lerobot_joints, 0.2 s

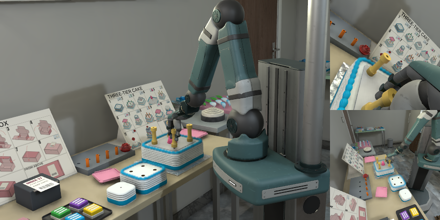R joints 76 7 145 -17 0, 172 -403 897, 3 -13 -99, 24 -96 14, 10, tips 15 33 125, 24 60 125, 7 57 126. Torso joints 570. Base. Camera 622 1074 1413, -26 -93 -25, -96 28 -5
{"j1.pos": 76.5, "j2.pos": 7.2, "j3.pos": 145.2, "j4.pos": -17.3, "j5.pos": -0.3, "grip.pos": 11, "thumb_x.pos": 15.5, "thumb_y.pos": 33.0, "thumb_z.pos": 124.9, "index_x.pos": 23.8, "index_y.pos": 59.7, "index_z.pos": 125.3, "middle_x.pos": 6.6, "middle_y.pos": 57.3, "middle_z.pos": 125.9, "t1.pos": 569.5, "forward.pos": 0.0, "left.pos": 0.0, "turn_left.pos": 0.0}

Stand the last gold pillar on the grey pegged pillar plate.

{"j1.pos": 76.4, "j2.pos": 8.7, "j3.pos": 143.2, "j4.pos": -14.3, "j5.pos": -1.0, "grip.pos": 0, "thumb_x.pos": 15.4, "thumb_y.pos": 38.0, "thumb_z.pos": 123.8, "index_x.pos": 24.2, "index_y.pos": 58.6, "index_z.pos": 125.5, "middle_x.pos": 6.4, "middle_y.pos": 54.3, "middle_z.pos": 124.8, "t1.pos": 569.5, "forward.pos": 0.2, "left.pos": 0.0, "turn_left.pos": 0.0}
